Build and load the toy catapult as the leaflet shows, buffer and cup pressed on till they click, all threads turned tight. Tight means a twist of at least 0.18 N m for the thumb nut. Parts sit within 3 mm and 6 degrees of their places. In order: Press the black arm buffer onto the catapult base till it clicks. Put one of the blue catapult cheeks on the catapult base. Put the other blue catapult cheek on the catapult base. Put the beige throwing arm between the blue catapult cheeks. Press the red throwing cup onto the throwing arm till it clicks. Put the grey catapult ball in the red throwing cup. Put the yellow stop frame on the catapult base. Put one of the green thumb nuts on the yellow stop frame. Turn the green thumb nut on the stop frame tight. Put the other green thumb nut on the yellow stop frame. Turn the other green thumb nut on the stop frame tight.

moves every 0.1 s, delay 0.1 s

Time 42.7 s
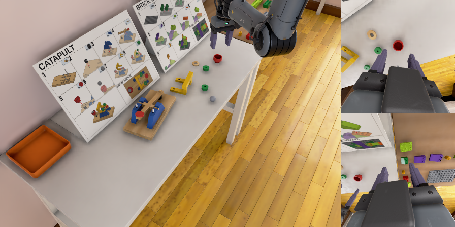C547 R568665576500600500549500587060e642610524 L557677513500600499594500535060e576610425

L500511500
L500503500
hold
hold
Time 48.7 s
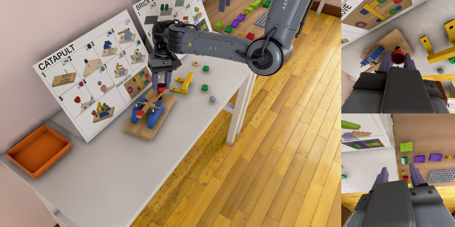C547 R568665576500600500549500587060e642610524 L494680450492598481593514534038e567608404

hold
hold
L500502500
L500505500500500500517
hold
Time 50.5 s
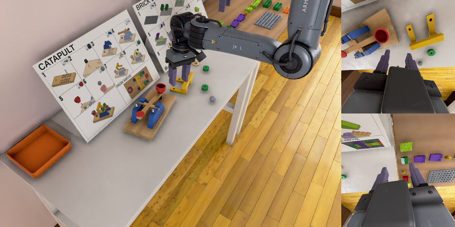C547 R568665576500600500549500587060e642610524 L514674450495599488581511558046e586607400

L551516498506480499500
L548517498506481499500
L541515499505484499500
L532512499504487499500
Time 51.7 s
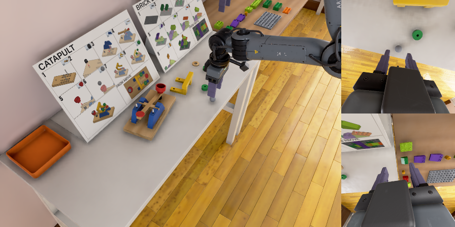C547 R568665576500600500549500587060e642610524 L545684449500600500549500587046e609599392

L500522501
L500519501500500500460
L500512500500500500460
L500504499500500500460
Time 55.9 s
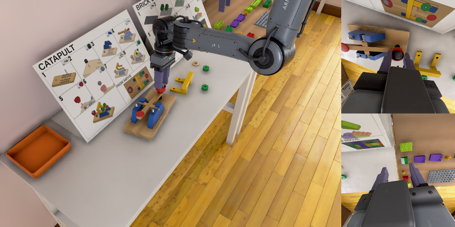C547 R568665576500600500549500587060e642610524 L495678451492598481548521585035e569608405

L503478504500503499506
L511485508501517496500
L521498513502531493500
L526506515502538492500
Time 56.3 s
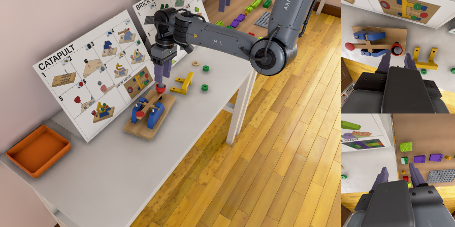C547 R568665576500600500549500587060e642610524 L496671452492598482553520582041e571609405

L527508516503540492500
L526508515504540493500
L526508515504540494500
L526509515504540495500
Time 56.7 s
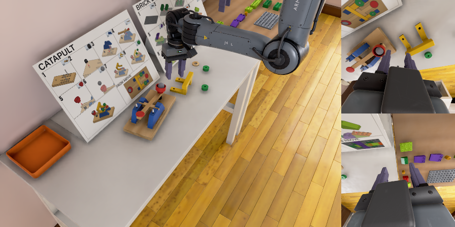C547 R568665576500600500549500587060e642610524 L509674460496600491595507532041e580609408

L524508515504538496500
L521507512504531497500
L515505509503523498500
L508502504502512498500
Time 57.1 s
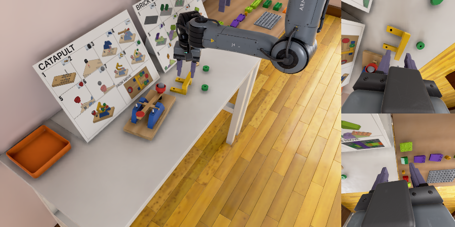C547 R568665576500600500549500587060e642610524 L520678466499600498597501476041e585609408

L502501501501503499500
L500500500500500500500
L500500500
hold
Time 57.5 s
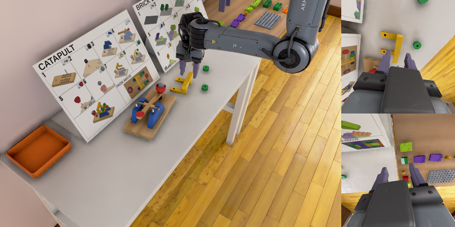C547 R568665576500600500549500587060e642610524 L522678468500600500594500465041e585609409

L500502500
L498510501
L497519501
L498522500
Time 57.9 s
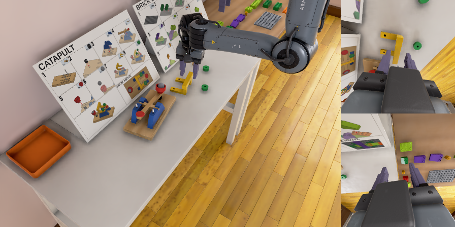C547 R568665576500600500549500587060e642610524 L522681468500600500594500465041e584609408

L500520500500500500460
L500512500
hold
hold
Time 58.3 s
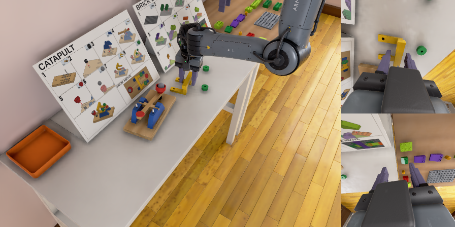C547 R568665576500600500549500587060e642610524 L521689468500600500594500465041e579609406

hold
hold
hold
hold
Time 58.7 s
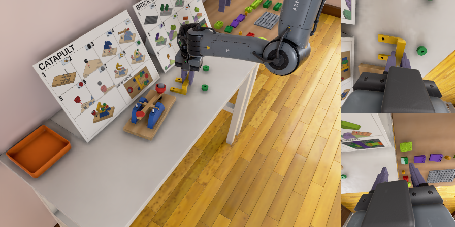C547 R568665576500600500549500587060e642610524 L521689468500600500594500465017e579609406

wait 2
L500484500
L500467500
L500459500
L497457497500496500500
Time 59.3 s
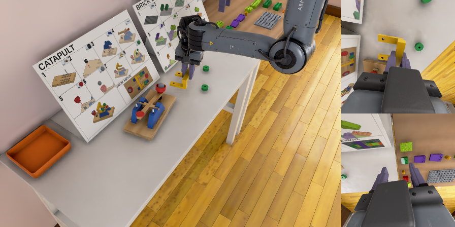C547 R568665576500600500549500587060e642610524 L521681468500600500594500465017e583609408

L486462486500484500500
L477472474499471499500
L470482468499462500500
L466489465499457500500
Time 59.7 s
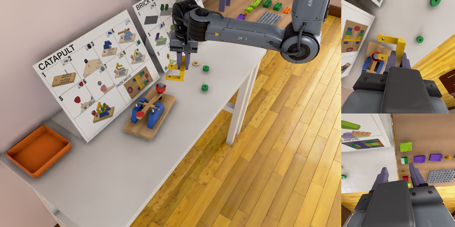C547 R568665576500600500549500587060e642610524 L514664460500600501600500496017e592609419

L464495463499456500500
L464499463500456500500
L464503463500456501500
L466506464499457500500
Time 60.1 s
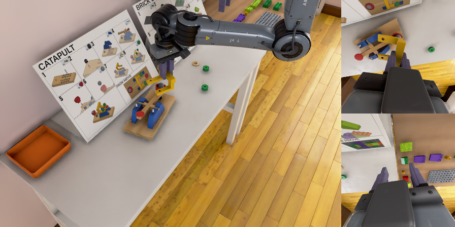C547 R568665576500600500549500587060e642610524 L498663444501600501580499560017e586610423

L470506468499463500500
L476505476499472501500
L488503487499484501500
L497501496
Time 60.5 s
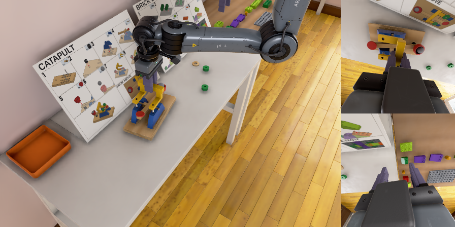C547 R568665576500600500549500587060e642610524 L486665431500600500541500591017e577610421

hold
hold
L500504500
L500508500500499500500
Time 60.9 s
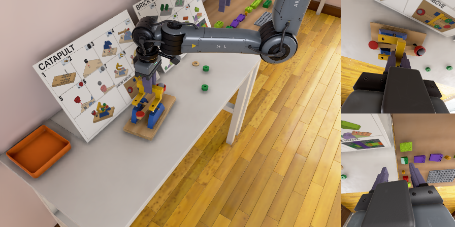C547 R568665576500600500549500587060e642610524 L486665431500600500539500592017e576610421

L501509501
L500509501
L500509500
L500508500
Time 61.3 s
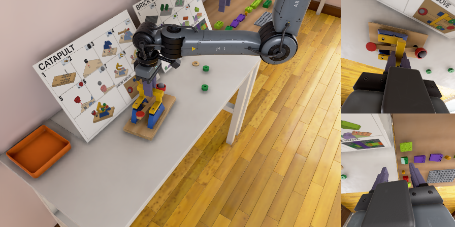C547 R568665576500600500549500587060e642610524 L486669431500600500539500592017e576610420

hold
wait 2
L500501500500500500517
hold
hold
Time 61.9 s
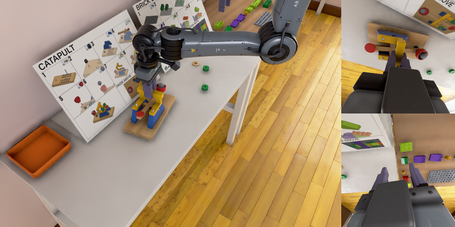C547 R568665576500600500549500587060e642610524 L486671431500600500539500592017e576610420

hold
hold
hold
L502491501
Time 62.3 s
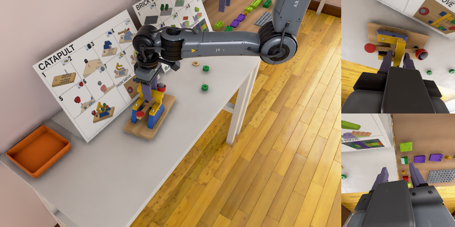C547 R568665576500600500549500587060e642610524 L486671431500600500539500592034e576610420

L504476502500498500500
L513474509500490500511
L529486519500479500500
L541499526500472499500
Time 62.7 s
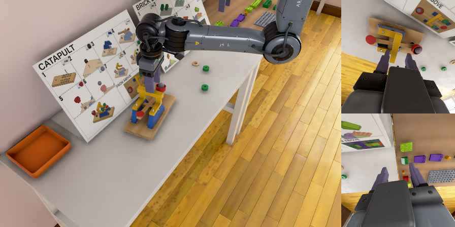C547 R567665576500600500549500587060e642610524 L490663434499600500528500596045e579610420

L545507528500470499500
L543512528500470500500
L543515528501470500500
L542518527501471500500
